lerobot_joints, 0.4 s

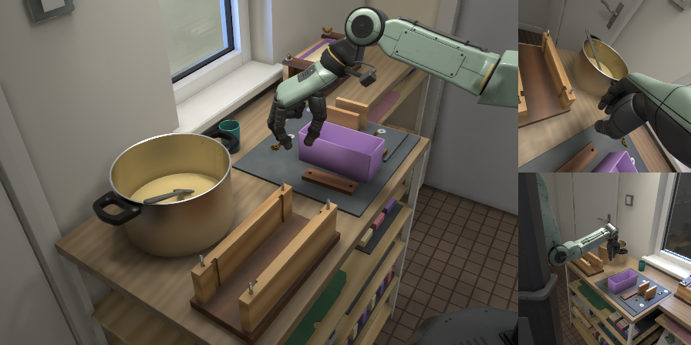R joints 45 5 98 21 -71 -34, 501 -305 158, 2 -1 -100, 98 -22 2, 24, tips 20 34 149, 30 77 150, 8 78 150, -14 49 80. Torso joints 802. Base. Camera 757 498 703, -17 -78 -60, -97 24 -4
{"j1.pos": 45.3, "j2.pos": 5.2, "j3.pos": 97.9, "j4.pos": 20.6, "j5.pos": -70.7, "j6.pos": -34.1, "grip.pos": 21, "thumb_x.pos": 19.6, "thumb_y.pos": 34.5, "thumb_z.pos": 148.7, "index_x.pos": 30.5, "index_y.pos": 77.5, "index_z.pos": 149.9, "middle_x.pos": 8.4, "middle_y.pos": 77.6, "middle_z.pos": 150.1, "ring_x.pos": -13.8, "ring_y.pos": 48.6, "ring_z.pos": 79.7, "t1.pos": 801.5, "forward.pos": 0.0, "left.pos": 0.0, "turn_left.pos": 0.0}

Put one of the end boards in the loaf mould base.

{"j1.pos": 58.6, "j2.pos": 11.0, "j3.pos": 90.7, "j4.pos": 32.2, "j5.pos": -81.7, "j6.pos": -63.1, "grip.pos": 21, "thumb_x.pos": 19.6, "thumb_y.pos": 34.1, "thumb_z.pos": 148.8, "index_x.pos": 30.4, "index_y.pos": 77.6, "index_z.pos": 150.4, "middle_x.pos": 8.4, "middle_y.pos": 77.8, "middle_z.pos": 150.2, "ring_x.pos": -13.8, "ring_y.pos": 48.9, "ring_z.pos": 79.5, "t1.pos": 801.5, "forward.pos": 0.0, "left.pos": 0.0, "turn_left.pos": 0.0}
